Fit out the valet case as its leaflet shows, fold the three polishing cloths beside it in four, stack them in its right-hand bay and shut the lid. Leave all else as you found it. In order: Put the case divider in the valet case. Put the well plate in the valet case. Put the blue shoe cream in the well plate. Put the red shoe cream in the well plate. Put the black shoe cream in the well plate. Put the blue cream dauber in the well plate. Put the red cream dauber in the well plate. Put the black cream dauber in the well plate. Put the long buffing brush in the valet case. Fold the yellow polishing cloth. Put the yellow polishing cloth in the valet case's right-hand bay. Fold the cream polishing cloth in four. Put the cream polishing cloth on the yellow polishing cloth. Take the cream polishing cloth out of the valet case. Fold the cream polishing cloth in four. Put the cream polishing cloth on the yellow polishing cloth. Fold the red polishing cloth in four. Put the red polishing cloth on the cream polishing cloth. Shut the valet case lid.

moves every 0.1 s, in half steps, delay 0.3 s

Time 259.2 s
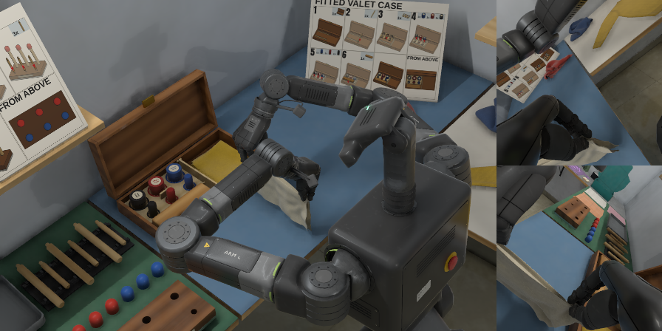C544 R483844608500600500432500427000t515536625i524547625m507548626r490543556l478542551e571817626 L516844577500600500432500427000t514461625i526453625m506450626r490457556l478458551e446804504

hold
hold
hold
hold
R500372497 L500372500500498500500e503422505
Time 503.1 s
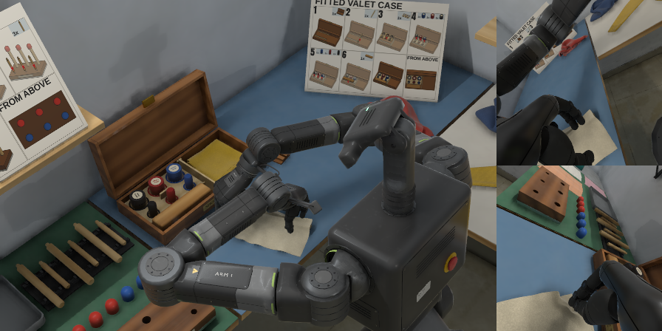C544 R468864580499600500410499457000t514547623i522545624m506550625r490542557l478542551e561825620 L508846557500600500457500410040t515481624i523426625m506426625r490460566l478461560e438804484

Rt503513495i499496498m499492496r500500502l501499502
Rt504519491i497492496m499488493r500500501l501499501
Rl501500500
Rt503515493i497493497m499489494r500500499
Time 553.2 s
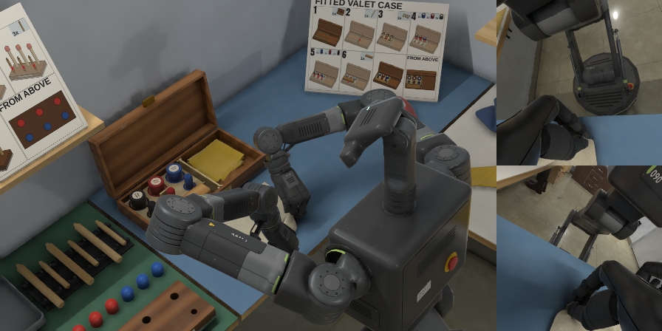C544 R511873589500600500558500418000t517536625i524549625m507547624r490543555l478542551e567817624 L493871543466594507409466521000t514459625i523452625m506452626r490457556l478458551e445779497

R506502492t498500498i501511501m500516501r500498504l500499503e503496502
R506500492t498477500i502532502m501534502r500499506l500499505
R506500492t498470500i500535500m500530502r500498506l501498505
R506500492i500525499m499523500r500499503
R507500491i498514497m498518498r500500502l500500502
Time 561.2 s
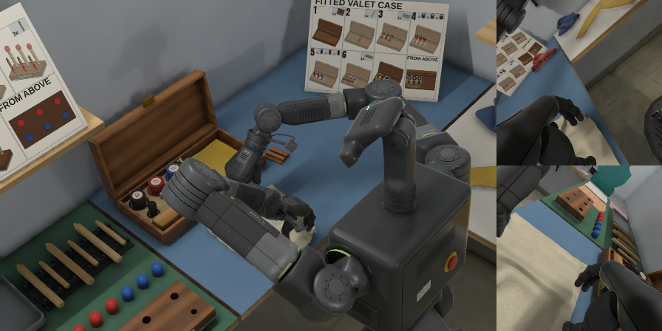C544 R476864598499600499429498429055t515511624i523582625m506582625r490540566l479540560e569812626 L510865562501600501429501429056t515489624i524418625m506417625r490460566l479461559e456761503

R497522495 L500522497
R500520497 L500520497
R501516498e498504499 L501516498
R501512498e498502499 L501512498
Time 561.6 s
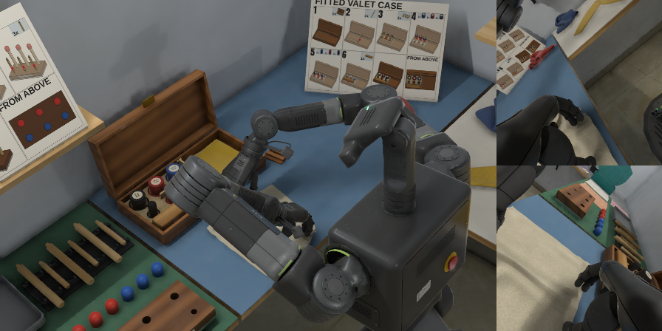C544 R474869597499600499429498429055t515511624i523582625m506582625r490540566l479540560e566814625 L509870562501600501429501429056t515489624i524418625m506417625r490460566l479461559e458763507

R500506500e498502499 L501506498
hold
Lt500499500
hold
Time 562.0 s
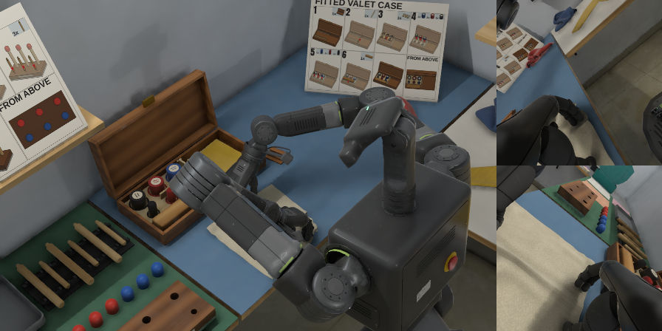C544 R474873597498600499429498429055t515511624i523582625m506582625r490540566l479540560e566816624 L509873562501600501429501429057t515490624i524418625m506418625r490460566l479461559e459764510

hold
Rt499507500i500495500m500495500 Lt500494500i500505500m500505500
hold
Ri500495500m500495500 Li500505500m500505500
Rt500505500i500495500m500495500 Lt500495500i500505500m500505500
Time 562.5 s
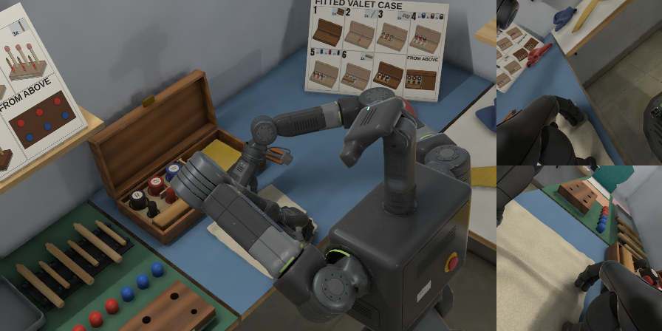C544 R474873597499600499429498429055t515511624i523582625m506582625r490540566l479540560e566816624 L509873562501600501429501429056t515489624i524418625m506418625r490460566l479461559e459763510

Ri500495500m500495500 Lm500505500
Rt500504500i500495500m500495500 Lt500495500i500505500m500505500
Rt500504500i500496500m500495500 Li500504500m500505500
Rt500504500i500496500m500495500 Lt501495500i500504500m500505500
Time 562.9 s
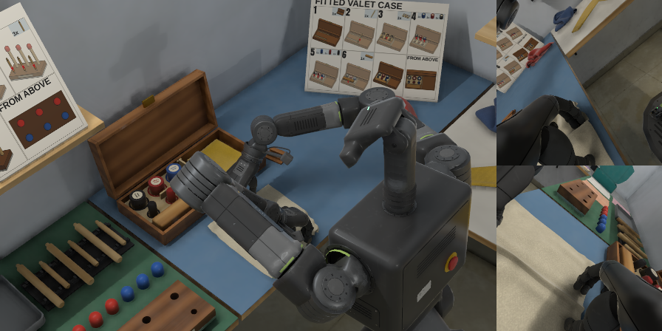C544 R474873597499600499429498429042t515517624i523575625m506575625r490540566l479540560e566816624 L509873562501600501429501429046t515486624i524424625m506424625r490460566l479461559e459763510

Rt500505500i500496500m500495500 Lt501495500i500504500m500505500
Rt501505500i500496500m500495500 Lt501495500i500504500m500505500
Rt501505500i500496500m500495500 Lt501495500i500504500m500505500
Rt500505500i500496500m500495500 Lt500494500i500504500m500505500
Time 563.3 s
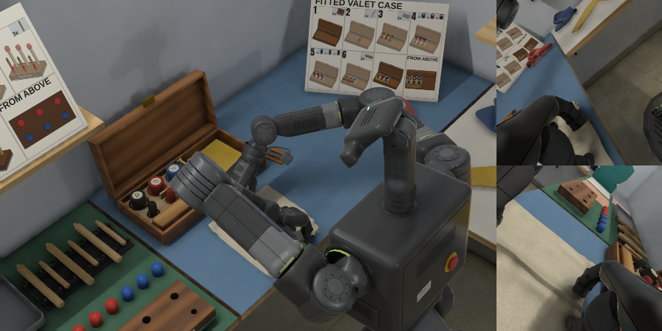C544 R474873597499600499429498429033t514521624i523569625m506569625r490540566l479540560e566816624 L509873562501600501429501429039t514484624i524429625m506431625r490460566l479461559e459764510

Rt500505500i500495500m500495500 Li500504500m500505500
Rt500505500i500495500m500495500 Lt500494500i500504500m500505500
Rt500505500i500495500m500495500 Lt501493500i500504500m500505500
Rt500505500i500495500m500495500 Lt501493500i500504500m500505500
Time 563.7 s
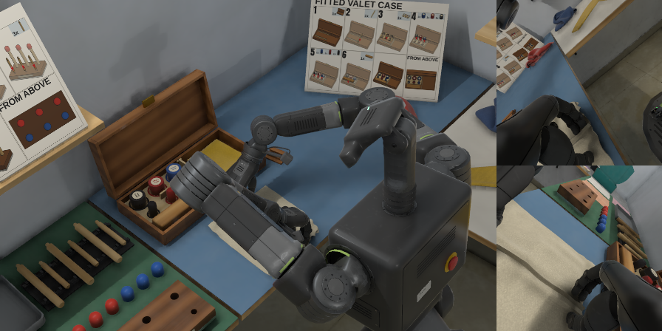C544 R474873597498600499429498429022t515526625i523564625m506562625r490540566l479540560e566816624 L509873562500600501429501429031t514481625i524434625m506437625r490460566l479461559e459763510

Rt500505500i500495500m500495500 Lt501492500i500504501m500505500
Rt500505500i500495500m500495500 Lt501492499i500504500m500505500
Rt500506500i500495500m500495500 Lt501491499i500505500m500505500
Rt500506500i500494500m500494500 Lt500493500i500506500m500506500
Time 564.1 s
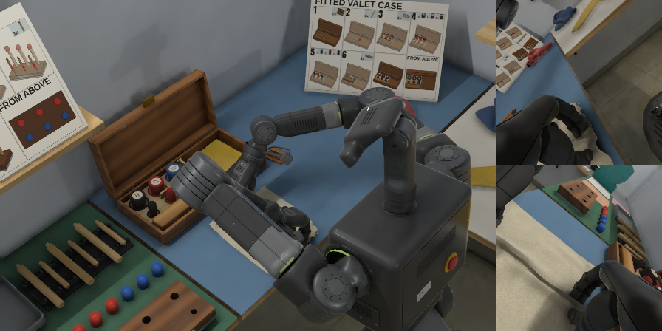C544 R474873597498600499429498429011t515531625i524558625m506556626r490540566l479540560e566816624 L509873562500600501429501429022t514478625i524439625m506443625r490460566l479461559e459763510

Rt500506500i500494500m500494500 Lt500495500m500506500
Rt500507499i500493498 Lt500495500i500505500m500506500
Rt501511497i499494498m500495497 Lt500493500i500506500
Rt502522492i497490496m499489494r500500498l500500498 Li500506499
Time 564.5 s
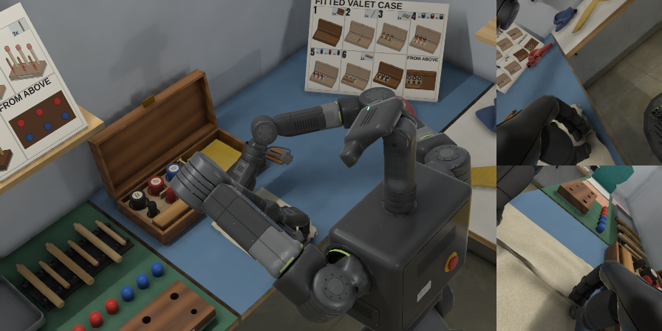C544 R474873597498600499429498429002t515535625i524553626m506551626r490540566l479540560e566816624 L509873562501600501429502429007t515469625i524445626m507449626r490460566l479461559e459764510

R502502497t504532486i495485494m498485491r500500497 L500502497i500505499
R502494497t504533485i494485493m497484490l501500497 L500496497t500487496i498505498m499505497r500500499
R501482498t503534485m496483490r500500497 L500484497t502477491i496510496m498510493r500500497l500500498
R500466500i493488494r500500497l501501498 L500470497t503467486i495514494m497515490
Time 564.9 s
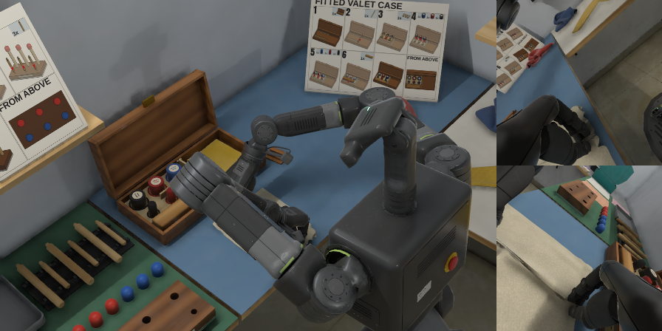C544 R474873597498600499429498429000t515536625i525550625m509550627r490541565l478540558e566816624 L509873562501600501429501429001t515467626i525450626m507452627r490460566l479461559e459764510

R500454497l500500498 L502456497t503468486m497516490r500500497l501500497
R501448496i493487494r500500497l500500498 L502450497r500500497
R501448498i495485493l500500498 L502448497i498514494m497515491r500500497l501499497
R500446500r499501497l500501498e498472503 L501446498r500500497e481498460
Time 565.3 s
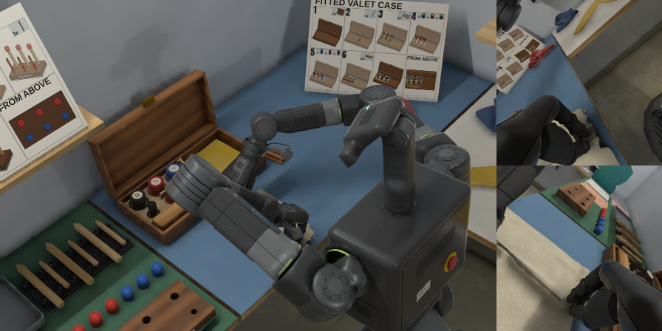C544 R474869597498600499429498429000t514537625i525549625m506551627r491540561l479540556e566814625 L509869562501600501429501429000t515465625i521451625m507451626r490460563l479461558e458763507

R498446499i494486494l500501498e498470503 L501446498r500500497l500500498e484494462
R500446497l500501498e499472502 L502446497i494510495r500499497l500500498e487494465
R501448498r500501499e497476500 L504448498l500500498e489496469
R501450498i497485493l500501499e497478500 L503450500l500499498e493496474
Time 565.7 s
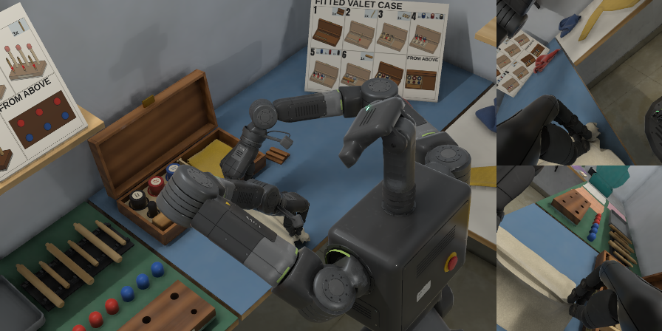C544 R474858597498600499429498429000t514537625i525549625m506551627r490541558l479541553e566809625 L509858562501600501429501429000t515465625i525454624m506453625r490460560l479460554e454761499

R501456498r500501499e497480500 L501456498i496511495r499499499e494496478
R501466498r500501499 L501468498l500499499e495496483
R500476497r500501499 L501478498r500499499l500499499e497500490
R500488497 L501488498r500499499e498502496
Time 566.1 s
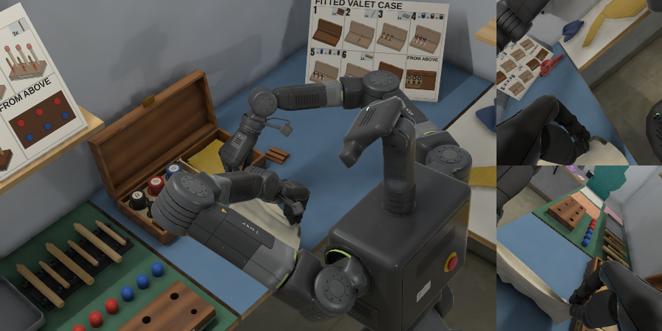C544 R474847597498600499429498429000t513537625i522549625m506551627r490542557l478542551e566804626 L509848562501600501429501429000t514465625i523454624m506453625r490459557l479460552e452759492

Le498502499
Lr500499499
hold
hold
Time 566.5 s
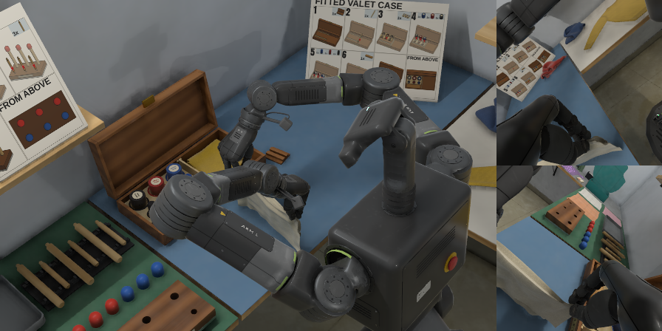C544 R474844597498600499429498429000t514537625i522549625m506551627r490543556l478542551e566801626 L509844562501600501429501429000t514465625i524454624m506453625r490458556l478459551e452759489

hold
hold
hold
hold
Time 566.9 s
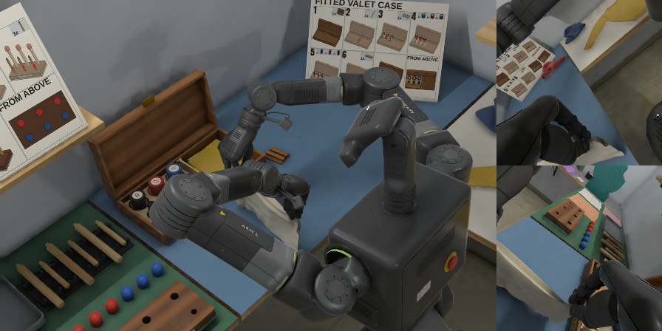C544 R474844597498600499429498429000t514537625i522549625m506551627r490543556l478542551e566801626 L509844562501600501429501429000t514465625i524454624m506453625r490457556l478458551e452758489

hold
hold
hold
hold
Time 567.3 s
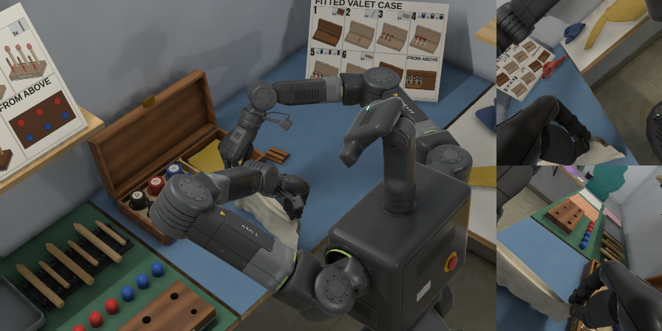C544 R474844597498600499429498429000t514537625i522549625m506551627r490543556l478542551e566801626 L509844562501600501429501429000t514465625i524454624m506453625r490457556l478458551e452758489

hold
hold
hold
hold
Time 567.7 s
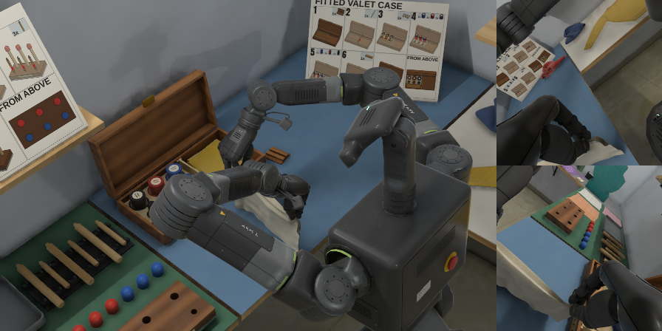C544 R474844597498600499429498429000t514537625i522549625m506551627r490543556l478542551e566801626 L509844562501600501429501429000t514465625i524454624m506453625r490457556l478458551e452758489

hold
hold
hold
hold
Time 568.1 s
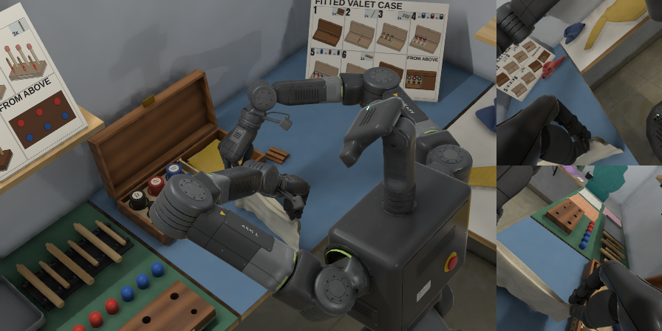C544 R474844597498600499429498429000t514537625i522549625m506551627r490543556l478542551e566801626 L509844562501600501429501429000t514465625i524454624m506453625r490457556l478458551e452758489

hold
hold
hold
hold
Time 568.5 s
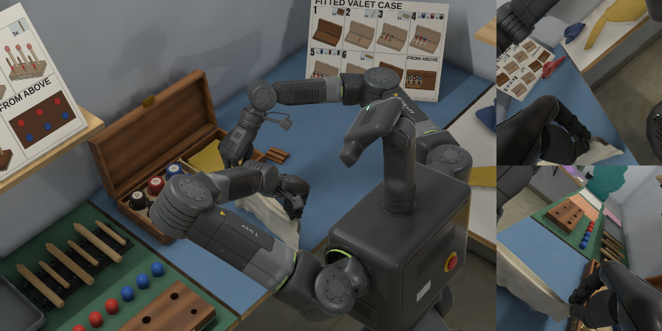C544 R474844597498600499429498429000t514537625i522549625m506551627r490543556l478542551e566801626 L509844562501600501429501429000t514465625i524454624m506453625r490457556l478458551e452758489

R505502504499500502500 L505502504499500502500
R509506507498500503500 L509506507498500503500
R514512514498500503500 L514512514495500503500
R519516518496500505500 L518516519493500505500
R524520524495500506500 L524520524494500508500
R527522527492500507500 L529524528493500509500
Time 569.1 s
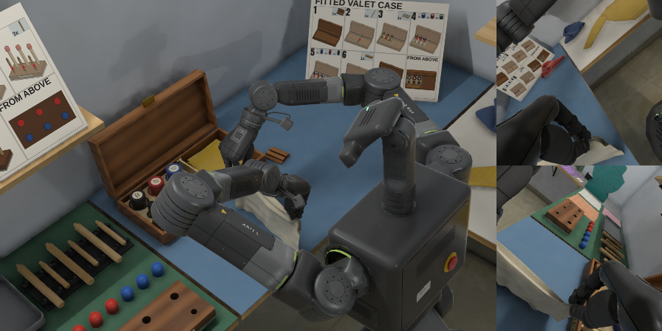C544 R474844598498600498429497429000t514537625i522549625m506551627r490543556l478542551e567802626 L510845562500600500429500429000t514465625i524454624m506453625r490457556l478458551e453758491

R531524529492500507500 L531524529491500511500e535504563
R531524532492500507500 L532524530491500508500e527518559
R529522531494500508500 L529522531492500507500e524524554
R529522528494500508500 L529522531494500508500e520530552
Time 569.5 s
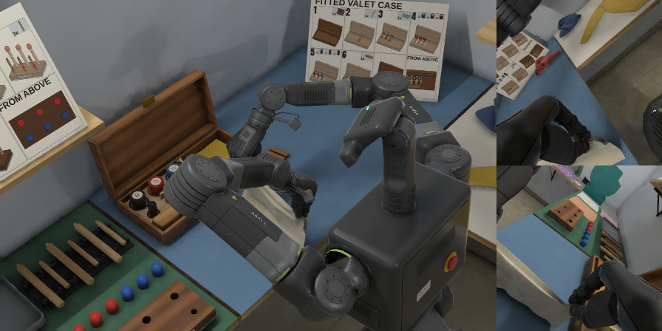C544 R479849602494600494430491430000t514537625i522549625m506551627r490543556l478542551e573807628 L514849567495600495429493430000t514465625i524454624m506453625r490457556l478458551e459756502

R529522528494500508500 L529522528494500508500e519532548
R529526528492500507500 L530524526494500508500e519538548
R527528527493500505500 L527528527495500506500e517540544
R527528527493498505500 L527530527495500506500e517546544
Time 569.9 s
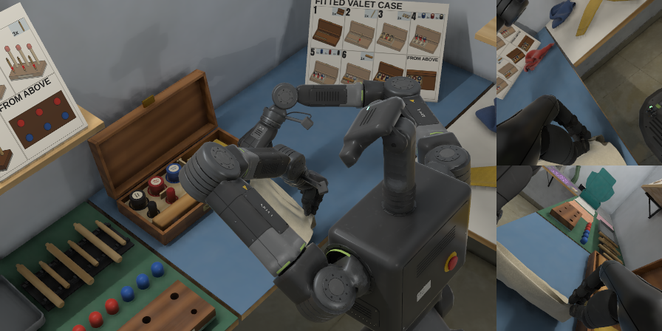C544 R485854609488599489430484430000t514537625i522549625m506551627r490543556l478542551e582812629 L520854574489599488430484430000t514465625i524454624m506453625r490457556l478458551e464761514

R526528525495498506500 L526528525495500506500e518550542
R526530525495500506500 L527530524495500506500e518550539
R526530525493500505500 L526530525495500506500e522552537
R526528525492500507500e522518494 L526528525495500506500e526552535
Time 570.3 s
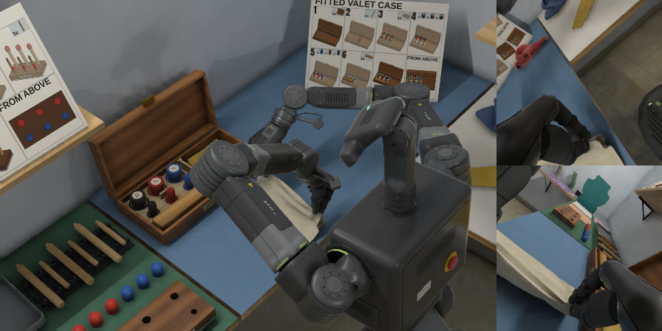C544 R490860615484597484431477431000t514537625i522549625m506551627r490543556l478542551e588817629 L526860580484597484431477431000t514465625i524454624m506453625r490457556l478458551e468769524

R525528523492500507500 L524526521494500508500e522556533
R520514520495500506500 L520516520495500506500e520548526
R516514512496500505500 L516514512496500505500e517542521
R511508509498500503500 L511508509498500503500e514526514
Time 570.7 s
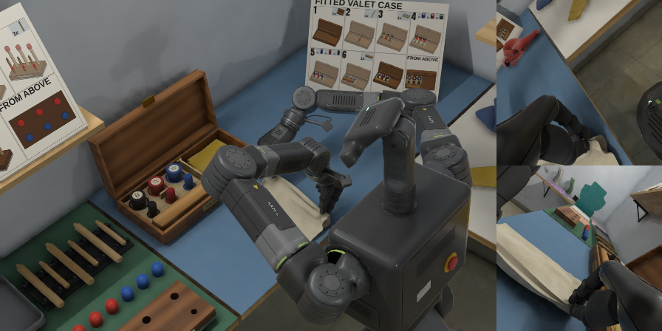C544 R496867621480596479433471432000t514537625i522549625m506551627r490543556l478542551e593821628 L531867586480596479432471432000t514465625i524454624m506453625r490457556l478458551e472780532

R505502504499500502500 L506502505e511510509
Le505504504
R501500496
hold
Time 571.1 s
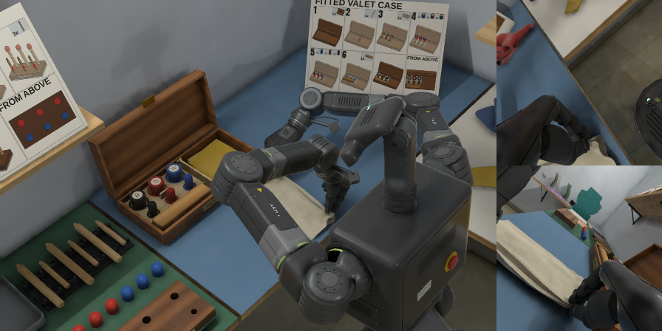C544 R499870625476594476434466433000t514537625i522549625m506551627r490543556l478542551e595823628 L534870589476594476433466434000t514465625i524454624m506453625r490457556l478458551e476788536

hold
hold
hold
R498496496 L498498496
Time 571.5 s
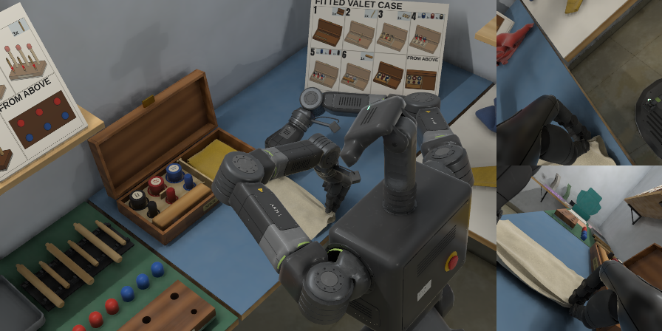C544 R499870625476594476434466433000t514537625i522548625m506551627r490543556l478542551e595823627 L535871590476594476433466434000t514465625i524454624m506453625r490457556l478458551e476788536

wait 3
Rt505532485m498483490 Li495510495
Rt504521491i499495497m499492494r500499502l500499501 Lt503479492i498501499m499504496r500501502l500501501e499510502
Rt502500498i502514502m500510498r500498507l501499503 Lt501500498i500487502m500486500r500502506l501502505
Rt501484500i501522501m500525501r500498506l501498507 Lt500515500i500475502m500477501r500503507l501503506e499512502
R501496498t501480500i500521500m500521499l501498506 Lt500520500i500477500m500475500r500501507l501501506
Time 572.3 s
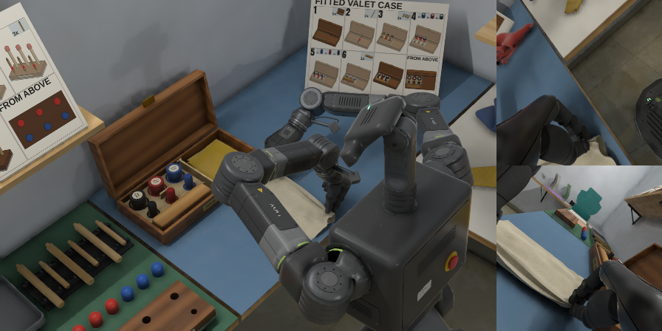C544 R499870624476594476434466433000t514537625i522548625m506551627r490543556l478542551e595823627 L534871589476594476433466434000t514465625i525455624m506453625r490457556l478458551e476788536

Ri500515499m500515500r500500502 Lt500516501m500484500l500500504
Rt500494500i500507499m500504499r500500502l500500502 Lt500506500i499492500m500494500r500499503
Rt500499500r500500502l500500502 Li499497500m500499500r500500502
Rr500500502 Ll500500501
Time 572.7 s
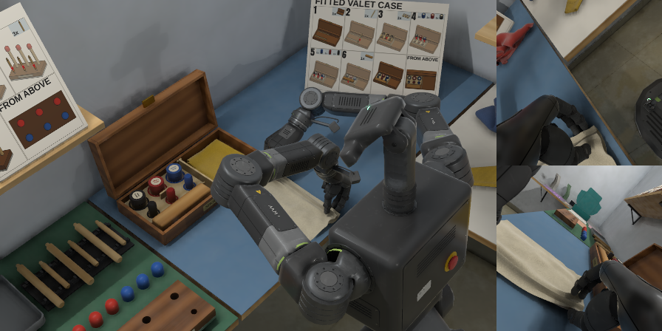C544 R499870625476594476434466433029t515525625i524568626m506571626r490540562l479540557e595823628 L534871589476594476433466434028t515475624i525433626m506432626r490460563l479461557e475790536

Rr500500502
hold
L501496498e500512503
R501496498 Le499516502
L501496498e499518502
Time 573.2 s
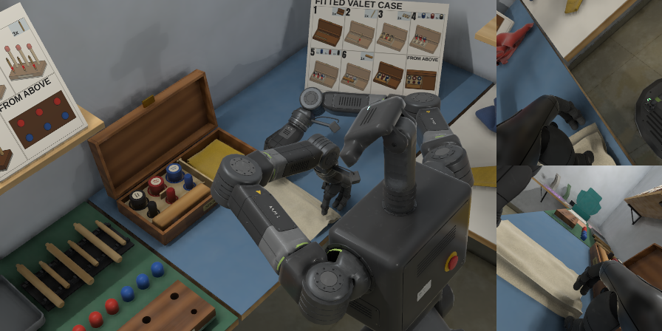C544 R499870625476594476434466433041t515519624i524575625m506575625r490540565l479539560e595824628 L534871589476594476433466434040t515481624i524426625m506426625r490460566l479461560e475790536

Le499518502
R501498498 L501498498
R503496500 Le502518501
R502494501 L503496500e500524503
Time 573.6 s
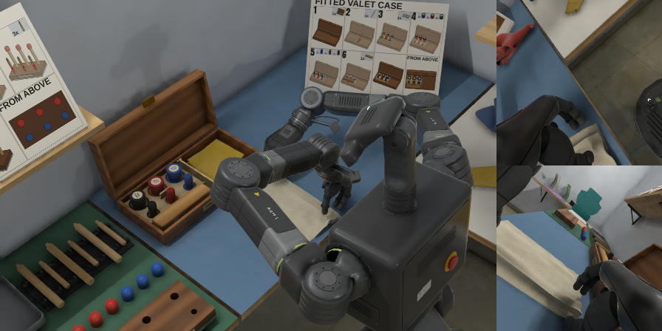C544 R499870625476594476434466433041t515519624i524575625m506575625r490540566l479539560e595823628 L535870590476594476433466434040t515481624i524426625m506426625r490460566l479461560e474792536

Le499528502
L501498498
Le502514501
hold
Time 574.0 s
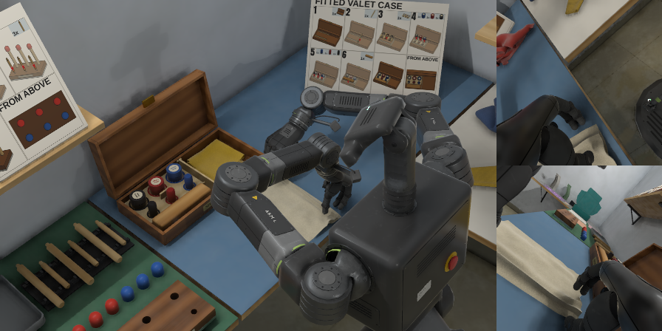C544 R500870625476594476434466433041t515519624i524575625m506575625r490540566l479539560e596823628 L535870590476594476433466434040t515481624i524426625m506426625r490460566l479461560e474796536

hold
hold
R504484501 L501484498e502510501
R508470503 L503470500e500518500
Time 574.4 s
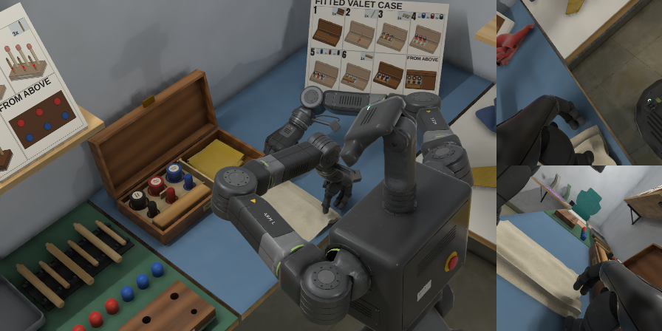C544 R500870625476594476434466433041t515519624i524575625m506575625r490540566l479539560e596823628 L535870590476594476433466434040t515481624i524426625m506426625r490460566l479461560e473799535

R506462505 L504464501e502520501
R508466503 L504466501e503518502
R504478501 L502478501e503512502
hold
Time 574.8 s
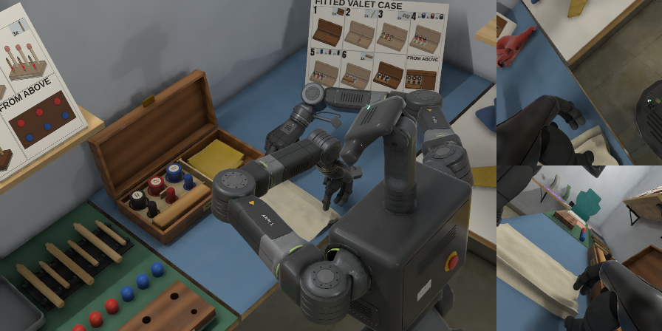C544 R500866626475594476434466433041t515519624i524575625m506575625r490540566l479539560e596822628 L535866591476594476433466434040t515481624i524426625m506426625r490460566l479461560e473800535

hold
R500496497 L501498496
hold
hold
R502496497500506500500t500497500i500503500m500503500 L492494491
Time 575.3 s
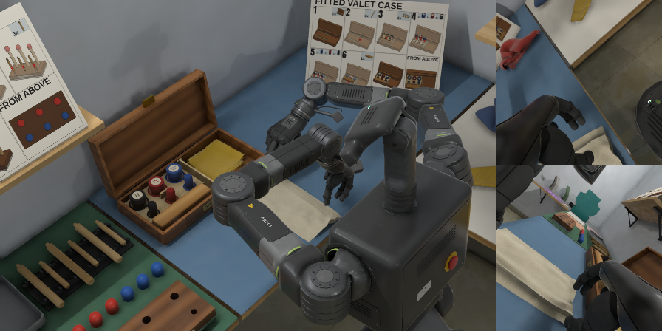C544 R501863627476594476434466433041t515519624i524575625m506575625r490540566l479539560e597820628 L536863591476594476433466434040t515481624i524426625m506426625r490460566l479461560e473803535

R505492497501510498500t500492500i500508500m500508500 L482488484503498500500
R508488496504516495500t500492500i500508500m500508500 L473482476505496497500
R508486493505522494500t500494500 L466478468507494495500
R512484491505530491500 L457474461508494493500
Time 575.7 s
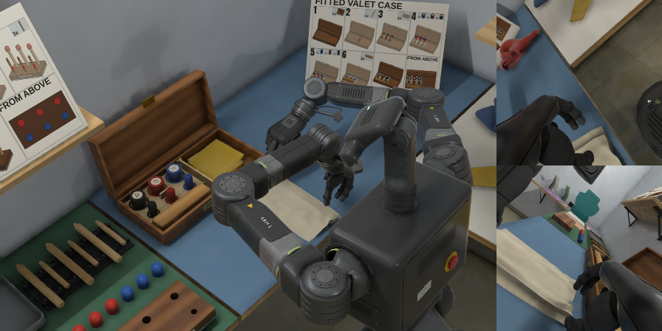C544 R501863627475594476433465434042t515519624i524575625m507575625r490540566l479539560e598820628 L535863590476594476433466434040t515481624i524426625m506426625r490460566l479461560e472803535

R516482492505534491500 L449470455509494492500
R516480492505536491500 L446468450509492492500
R515480491505536491500 L446468450507492491500
R515480491506536489500 L444468451507494491500e444492423
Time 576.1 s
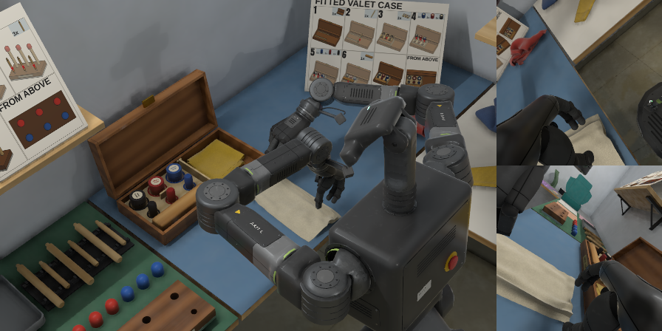C544 R503860626477596482422471445057t515511625i524583625m507583625r490540566l479539560e605817628 L529859585480596479435471430040t515481624i524426625m506426625r490460566l479461560e463801527

R515480491506536489500 L444470451509494492500
R511484486503536492500 L442470454508490493500
R507490478501538493500 L441472459507488495500
R503496470501538493500e510478500 L436474462505484497500
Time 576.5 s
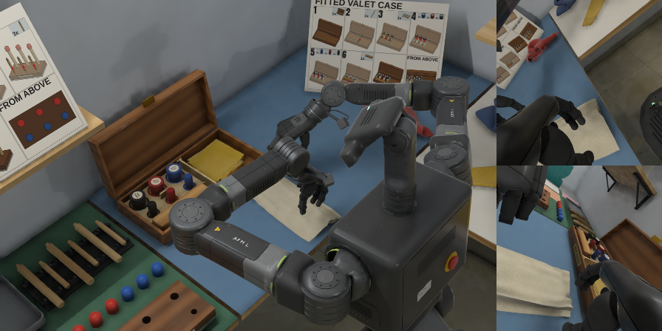C544 R506857626480598492408478466058t515510625i524583625m507583625r490540566l479539560e613811628 L517853575487598485437480425040t515481624i524426625m506426625r490460566l479461560e450801512

R502498466499538494500 L435474467505482497500
R501500463498538493500 L432476467504480498500
R500500464498538493500 L432476467504482498500
R500500464499538494500 L434476468504482498500e485490425
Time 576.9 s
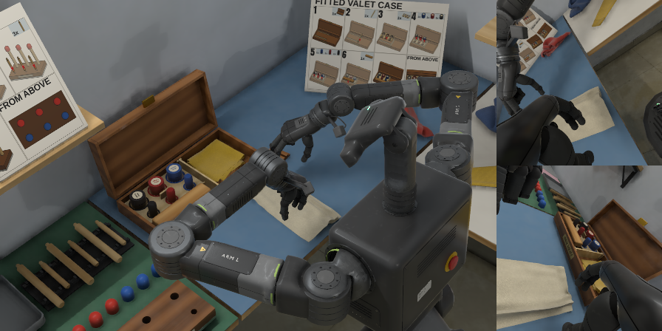C544 R508855622484599498402484491058t515510625i524583625m507583625r490540566l479539560e617807627 L505847567492599490443487419040t515481624i524426625m506426625r490460566l479461560e441800495

R500500464498538496500 L434476468504480498500e490488426
R500502464498538496500 L432474467504480498500
R499502466498538493500 L435476467504482498500
R500502464498538493500 L434476468504482498500
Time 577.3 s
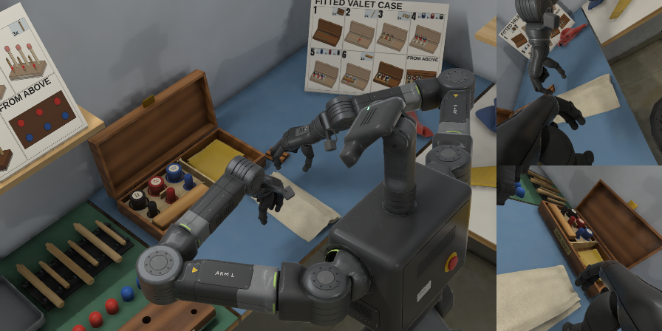C544 R509856615488599501402488518058t515510625i524583625m507583625r490540566l479539560e615806628 L491843561495600493455491411040t515481624i524426625m506426625r490460566l479461560e437799479

R500500464499538494500 L434478468504480498500
R502500466499538494500 L434476468504480498500
R500500467499538494500 L435476469504482498500
R501500470499532494500 L444478474504484498500
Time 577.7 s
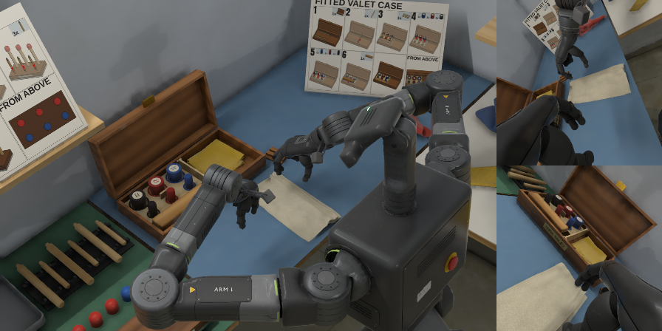C544 R509856608492600502411493544058t515510625i524583625m507583625r490540566l479539560e607808629 L477838554498600495467495406040t515481624i524426625m506426625r490460566l479461560e437798464

R501500473498526496500e449500500 L452482477503486500500
R502500481498520496500 L466486481502490501500
R503500487500514497500 L477488487502492501500
R503500492501508498500 L489494494
